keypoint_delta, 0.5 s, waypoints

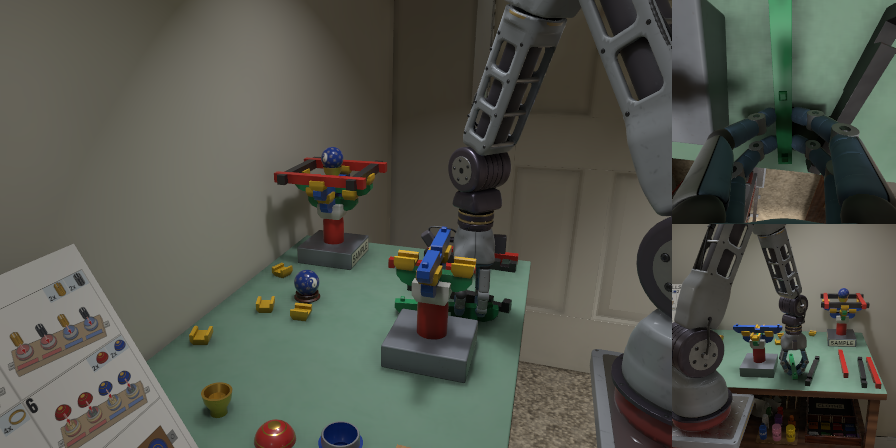R 233 454 885, 0 100 0, 19 0 98, 13, tips 19 -14 146, 18 15 146, -18 15 146, -18 -14 146. Base. Camera 1263, -1 32 95, 100 2 0

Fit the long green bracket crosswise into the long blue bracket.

R502461500502499513498499488t500515493i500478489m500478490r500522490 B500500500
